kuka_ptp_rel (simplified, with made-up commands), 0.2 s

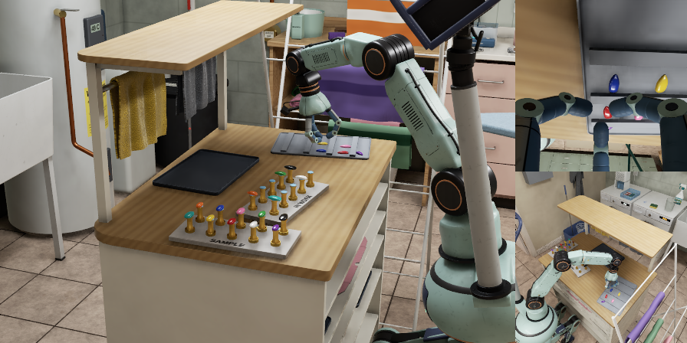R joints 35 23 74 -4 83 76, 402 -319 899, -27 -6 -96, -32 -93 15, 22, tips 0 -20 133, 16 9 133, -17 10 133. Torso joints 82. Base. Camera -60 1735 1600, 29 -89 -36, -95 -31 0

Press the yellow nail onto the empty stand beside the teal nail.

PTP_REL {A1 2.42, A2 5.45, A3 -7.75, A4 -1.29, A5 2.97, A6 -5.06}
GRIP(21.9)
